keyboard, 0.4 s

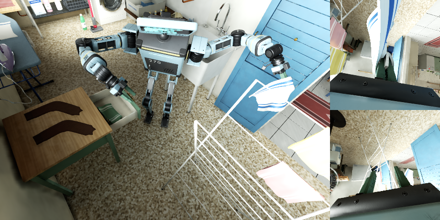R -124 762 633, 74 64 -22, 21 9 97, 51. L 837 651 750, 52 57 -63, 77 0 63, 3. Base. Camera 1806, 8 81 59, 100 -10 0

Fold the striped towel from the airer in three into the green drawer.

L> a51 f8 w5 k1 e9 l1 x3
